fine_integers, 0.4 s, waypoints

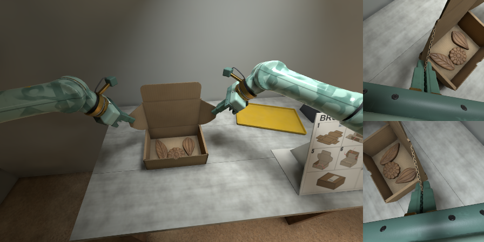R 567 -182 183, 24 53 -81, 92 -39 2, 2. L 554 143 181, 36 -46 -81, -81 -58 -3, 2. Base. Head -6 46. Camera 161 -8 558, 69 -7 -72, -10 -100 0
56656,-18224,18324,-22658,-15060,-7429,204,55414,14268,18120,24603,-12731,8050,203,0,0,0,-994,7986

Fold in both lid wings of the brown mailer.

54016,-16421,18053,-26495,-9520,-9038,0,53209,11887,17909,27910,-6652,9664,0,-4,18,2,-994,7986
